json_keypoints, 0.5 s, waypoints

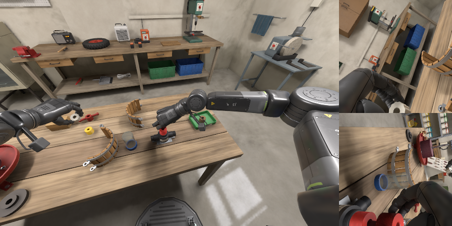R 460 -1 144, 48 24 -84, -45 89 0, 33, tips 16 22 124, 24 70 125, 6 70 125, -10 43 56, -22 42 51. L 446 359 236, 46 15 -88, -79 51 -33, 23, tips 15 -27 124, 24 -64 126, 6 -65 125, -10 -43 56, -22 -42 51. Base. Head -4 42. Camera 102 -5 585, 70 -6 -71, -8 -100 1
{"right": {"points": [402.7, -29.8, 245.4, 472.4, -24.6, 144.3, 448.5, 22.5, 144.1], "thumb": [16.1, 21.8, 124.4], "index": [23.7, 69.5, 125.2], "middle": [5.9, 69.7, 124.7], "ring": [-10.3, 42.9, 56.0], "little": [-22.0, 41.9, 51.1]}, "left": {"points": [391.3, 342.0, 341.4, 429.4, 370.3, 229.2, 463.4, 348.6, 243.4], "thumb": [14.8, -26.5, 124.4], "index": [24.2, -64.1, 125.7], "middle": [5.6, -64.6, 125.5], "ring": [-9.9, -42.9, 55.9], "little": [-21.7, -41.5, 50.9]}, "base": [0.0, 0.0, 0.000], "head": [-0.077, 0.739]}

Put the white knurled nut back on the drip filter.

{"right": {"points": [402.2, -29.7, 218.1, 468.5, -18.0, 116.9, 451.2, 16.1, 116.7], "thumb": [16.0, 39.8, 120.4], "index": [22.7, 61.7, 123.6], "middle": [6.4, 62.8, 123.0], "ring": [-10.6, 42.5, 55.6], "little": [-21.6, 41.8, 51.1]}, "left": {"points": [391.5, 342.0, 341.4, 435.5, 366.4, 231.6, 457.4, 352.4, 240.7], "thumb": [16.7, -41.5, 120.4], "index": [23.0, -54.9, 122.5], "middle": [6.6, -58.6, 123.5], "ring": [-10.0, -43.2, 55.7], "little": [-21.0, -40.7, 51.6]}, "base": [-0.1, 0.0, 0.000]}
